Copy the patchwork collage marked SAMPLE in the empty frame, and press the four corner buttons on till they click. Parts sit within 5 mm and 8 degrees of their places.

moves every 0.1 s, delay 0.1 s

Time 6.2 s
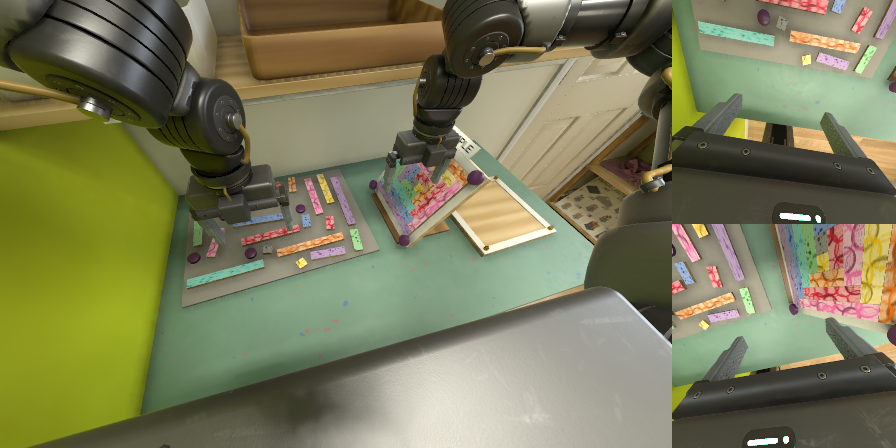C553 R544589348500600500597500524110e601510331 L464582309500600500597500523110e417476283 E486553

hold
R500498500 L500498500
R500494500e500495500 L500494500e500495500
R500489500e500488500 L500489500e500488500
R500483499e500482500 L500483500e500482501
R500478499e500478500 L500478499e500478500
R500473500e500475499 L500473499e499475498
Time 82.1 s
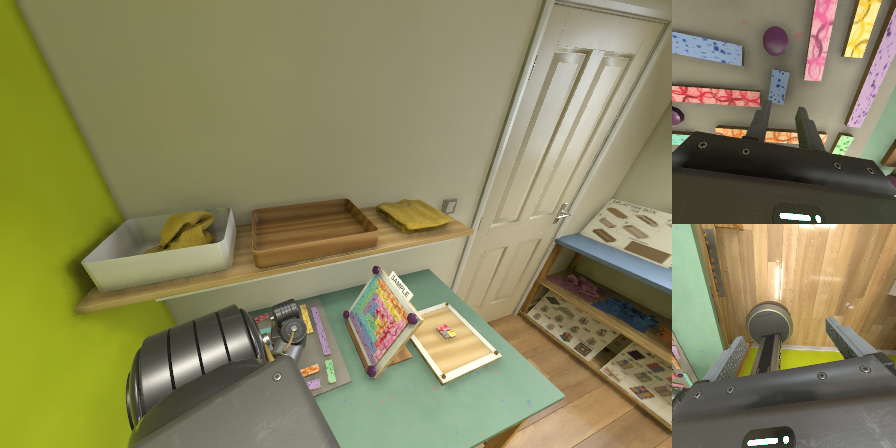C528 R623599228500600500557500418110e628520168 L457696378496600507598502520035e455649300 E555528

L491507509496498498500
L497505503497500499500
L499502500
hold
hold
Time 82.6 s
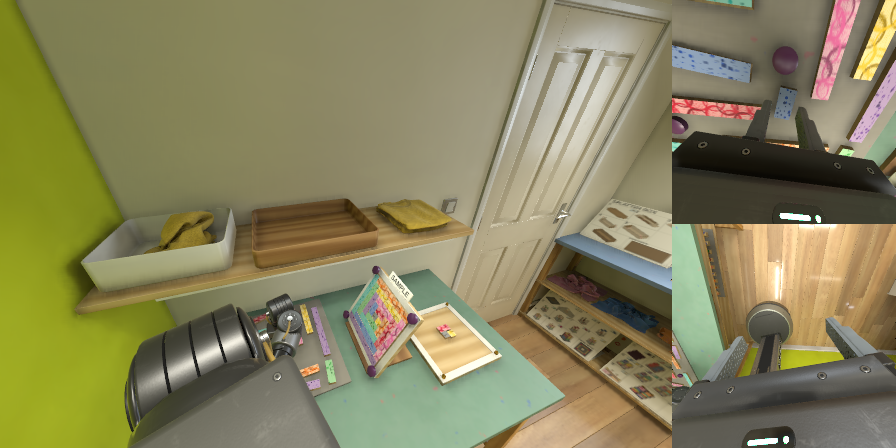C528 R623599228500600500557500418110e628520168 L454699382499600502597501523035e458648307 E555528

hold
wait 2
L502504499499500499500
L503508498498500498500
L503512499
L502513500
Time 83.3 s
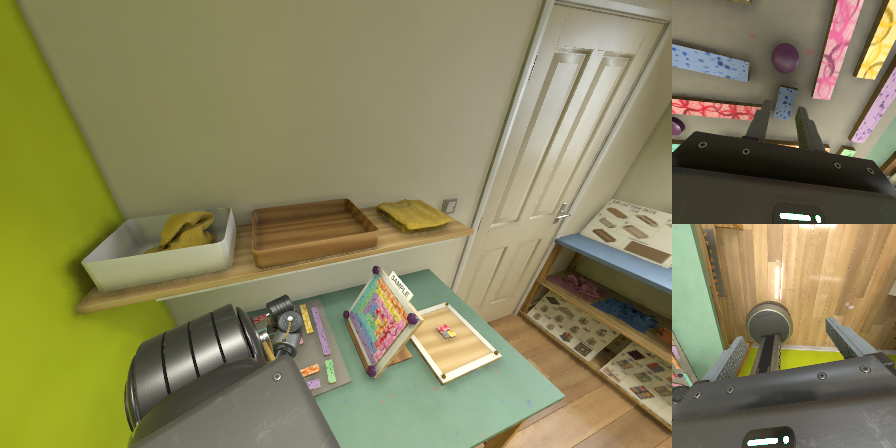C528 R623599228500600500557500418110e628520168 L454701381500600500597500523035e459648307 E555528

L501512500499500500500
L500509500
L500504500
hold
hold
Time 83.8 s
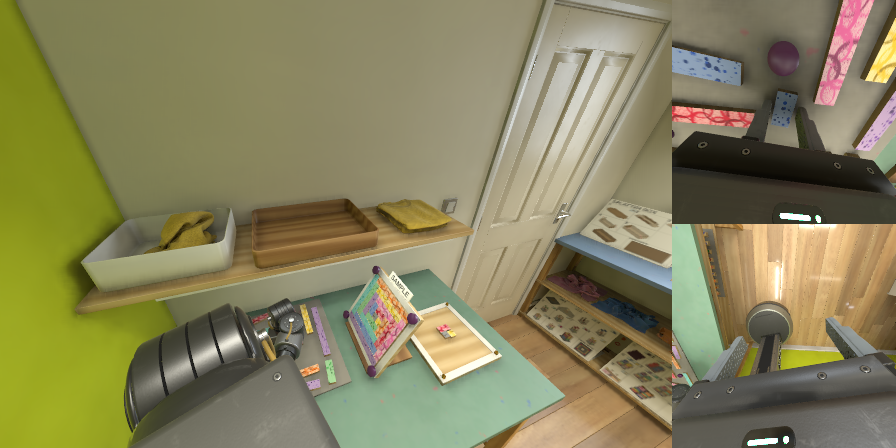C528 R623599228500600500557500418110e628520168 L455705381500600499597500523035e463648308 E555528

L499500500500500500486
hold
L500500500
hold
L500500500500500500493
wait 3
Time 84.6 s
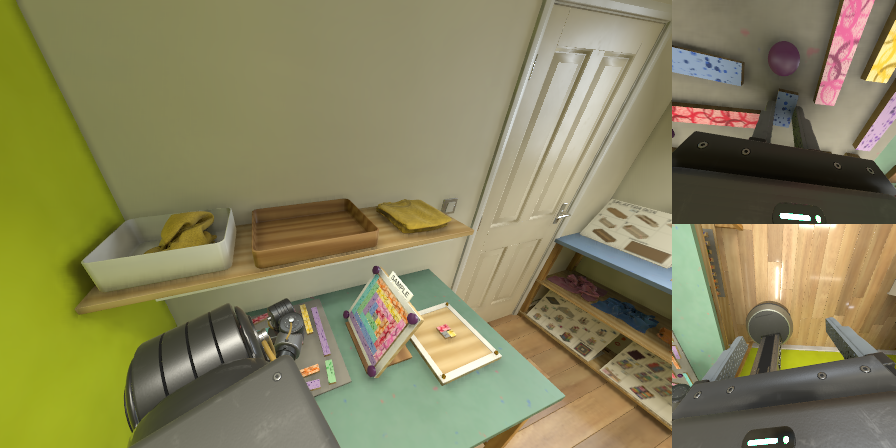C528 R623599228500600500557500418110e628520168 L455705381500600499597500523025e463648308 E555528

L500493500502500502500
L502485499504500503500
L511477493506502503500
L522475485506504502500
L535483475505508501500
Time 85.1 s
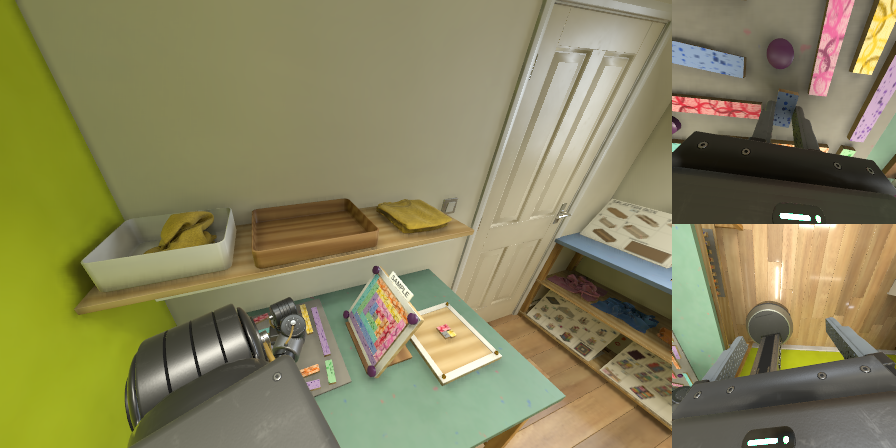C528 R623599228500600500557500418110e628520168 L457699379497600506598502521025e459649304 E555528

L544492468503510500500e484502475
L548498463501512499500
L547499461500512499500
L545500458499512498500
L543500456499512498500
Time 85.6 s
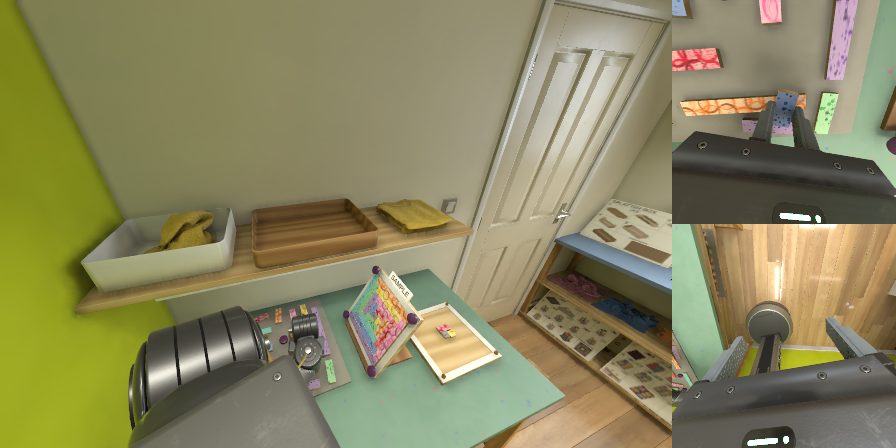C528 R623599228500600500557500418110e628520168 L478695363497599510600502504025e450649292 E555528

L541500455498512498500
L540500454498512498500
L538500453497512498500
L537500450497512499500
L534500449497512499500
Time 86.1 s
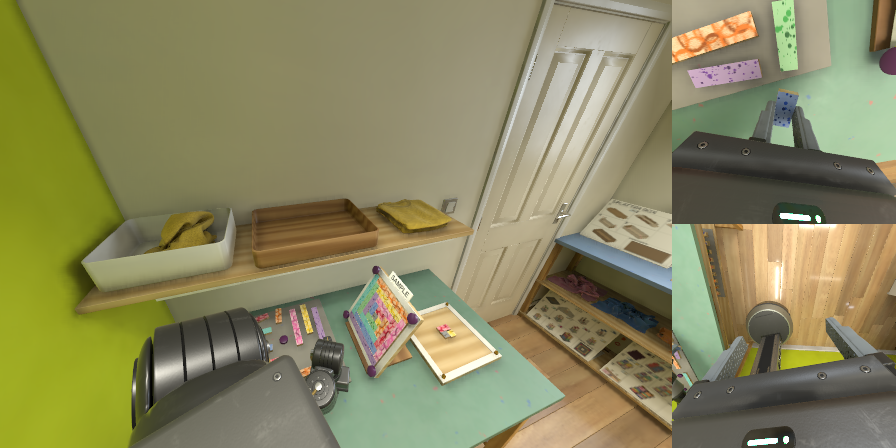C528 R623599228500600500557500418110e628520168 L496695343501600508599500485025e444648286 E555528

L530500450497511499500
L525500456497508499500e496498505
L520500464498506500500
L514500475498503500500
L510500484
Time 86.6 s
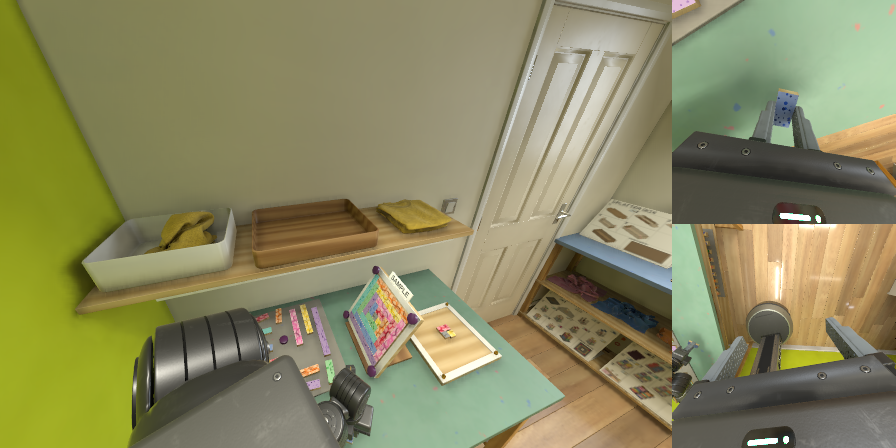C528 R623599228500600500557500418110e628520168 L510696318503600504595499469025e439647289 E555528

L505500492
L502500496
hold
hold
hold
B503500498
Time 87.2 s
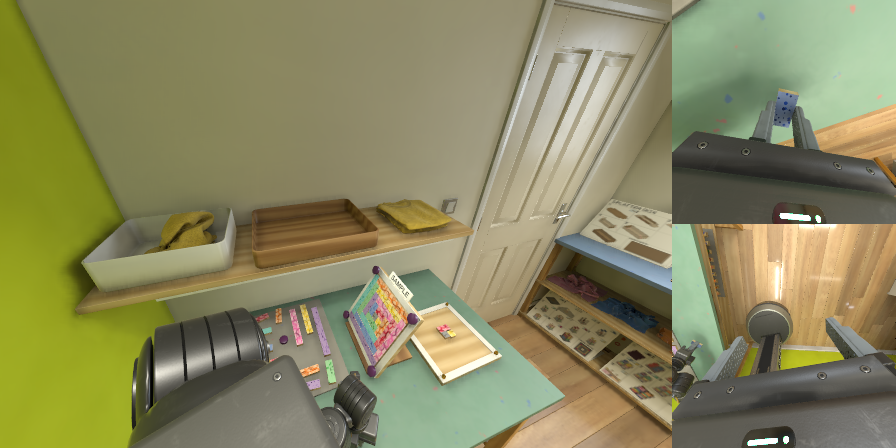C528 R623599228500600500557500418110e628520168 L512696315503600503595498469025e440647290 E555528

B513500494
B528500487
B542499480
L505501503499500501500 B553499474
R506503502 B561498471
